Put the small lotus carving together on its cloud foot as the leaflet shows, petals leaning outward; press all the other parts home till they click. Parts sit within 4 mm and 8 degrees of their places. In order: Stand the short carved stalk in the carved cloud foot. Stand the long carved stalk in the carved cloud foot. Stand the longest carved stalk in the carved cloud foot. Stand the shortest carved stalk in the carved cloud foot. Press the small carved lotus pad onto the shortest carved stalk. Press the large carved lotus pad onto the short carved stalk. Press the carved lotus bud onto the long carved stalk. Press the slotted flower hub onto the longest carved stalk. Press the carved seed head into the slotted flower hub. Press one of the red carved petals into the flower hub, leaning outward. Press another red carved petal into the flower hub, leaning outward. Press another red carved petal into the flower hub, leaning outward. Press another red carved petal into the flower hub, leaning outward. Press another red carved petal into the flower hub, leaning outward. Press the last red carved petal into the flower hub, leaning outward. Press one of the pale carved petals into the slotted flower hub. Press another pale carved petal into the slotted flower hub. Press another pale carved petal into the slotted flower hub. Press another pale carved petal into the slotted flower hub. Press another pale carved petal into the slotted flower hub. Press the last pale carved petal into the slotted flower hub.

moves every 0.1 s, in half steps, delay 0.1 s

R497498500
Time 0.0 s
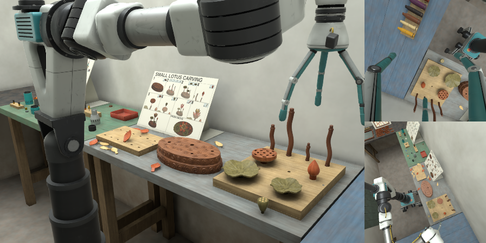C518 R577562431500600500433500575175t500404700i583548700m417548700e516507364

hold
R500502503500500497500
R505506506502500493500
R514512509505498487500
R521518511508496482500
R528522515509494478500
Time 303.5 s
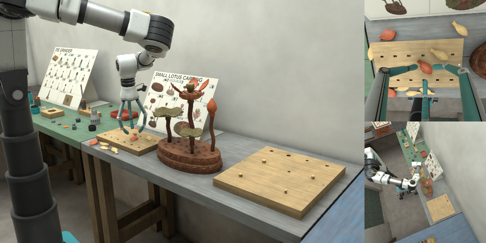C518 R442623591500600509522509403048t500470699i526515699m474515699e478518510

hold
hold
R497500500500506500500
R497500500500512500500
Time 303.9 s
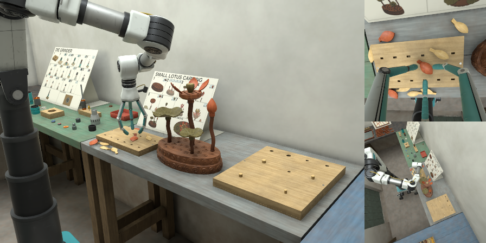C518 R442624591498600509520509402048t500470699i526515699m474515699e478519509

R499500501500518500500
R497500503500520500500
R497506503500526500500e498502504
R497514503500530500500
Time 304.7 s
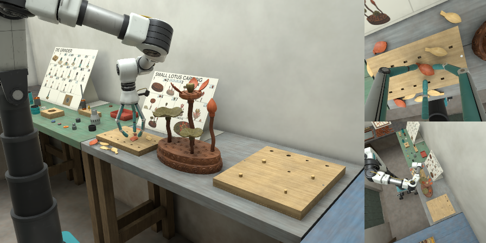C518 R442628591500600509494509401048t500470699i526515699m474515699e477521510

R499518501
R497514500
hold
hold
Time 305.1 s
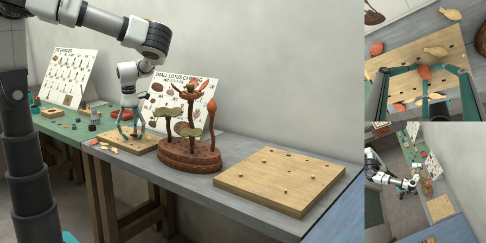C518 R442631591500600509492509401048t500470699i526515699m474515699e476523510

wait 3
R497500500
hold
hold
Ri497498501m503498501
hold
Ri497498501m503498501
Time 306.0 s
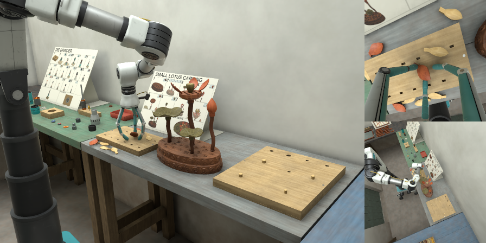C518 R442631591500600510492510401046t500470699i525514700m475514700e476523510

Ri497498501m503498501
Ri496498501m504498501
hold
Rm504499501
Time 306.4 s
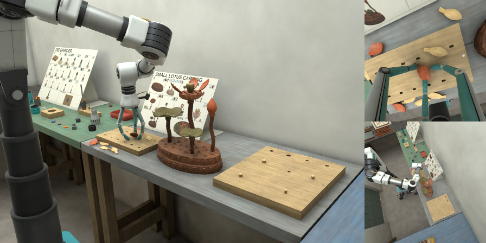C518 R442631591501600509492509401040t500470699i522512701m479512701e476523510

Rm504499501
Rm504499501
Rm505498500
R500504500
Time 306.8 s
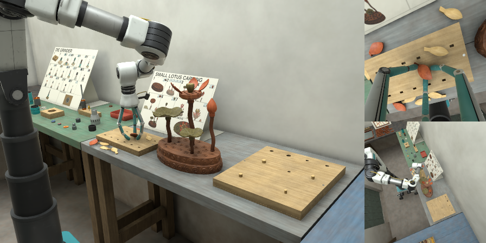C518 R442631591500600509492509401037t500470699i520512701m482511702e476523510

hold
hold
Ri494497500m507496499
Ri495498501m506496499
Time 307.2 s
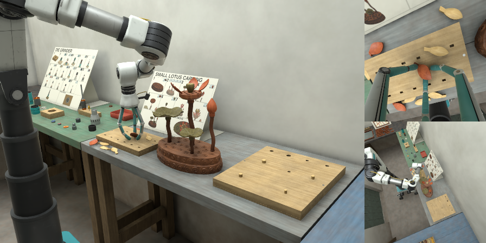C518 R442631591500600509492509401035t500470699i520511701m484510702e476523510

Ri497498501m504497500
Ri498499500m502498499
Ri499499500
hold
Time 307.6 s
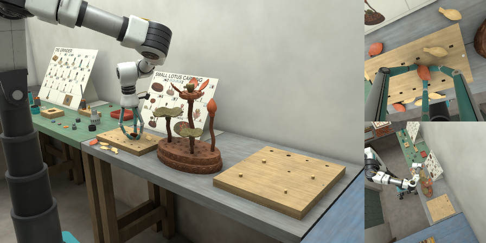C518 R442631591501600509492509401027t500470699i516510701m490506701e476523510

hold
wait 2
Ri494496499
hold
hold
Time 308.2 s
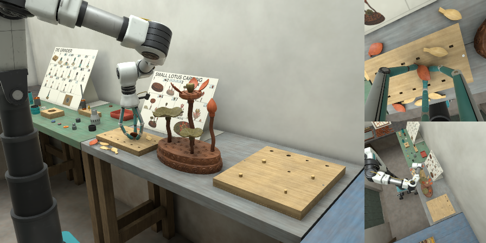C518 R442631591501600509492509401025t500470699i513508701m491505700e476523510

hold
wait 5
R497498500
R497494503
R497488503
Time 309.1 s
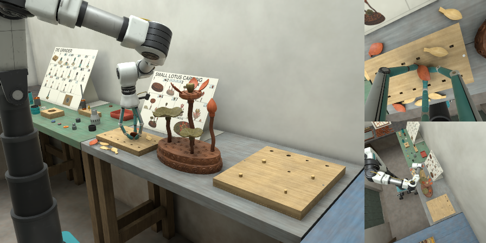C518 R442631591500600510492510401022t500470699i510506700m491505700e476523510

R498482507
R498480507
R498482507
R497486506
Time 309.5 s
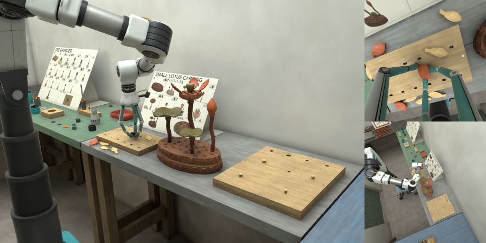C518 R442629592500600509492509401022t500470699i510506700m491505700e476522511

hold
hold
hold
hold
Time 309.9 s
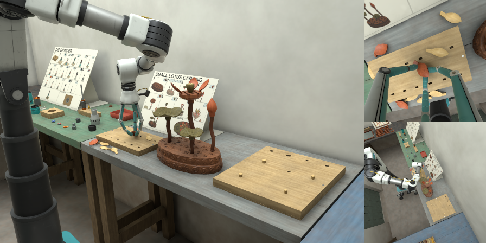C518 R442627592500600509492509401022t500470699i510506700m491505700e477521511

Rt500504500i494496499m506497499
hold
Rt500504500i494497499
Rt500499500i496498500m503498500
Rt500505499i493496497m506496497
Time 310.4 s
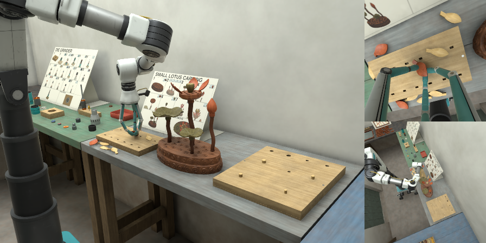C518 R442627593500600509492509401013t500473699i506503700m495503700e477521511

Rt500510498i487493494m513493494
Rt500514496i482491491m518491491
Rm517492492
Rt500510497i482491491m518492492
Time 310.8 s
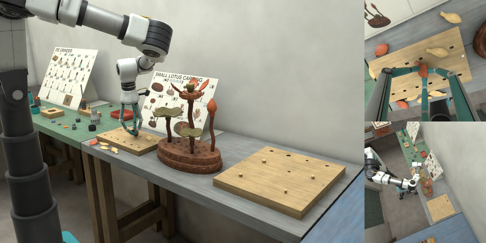C518 R442627593500600510492510401006t500479697i504500699m496500699e477521511

Ri482492492
hold
R497494500
R497486500
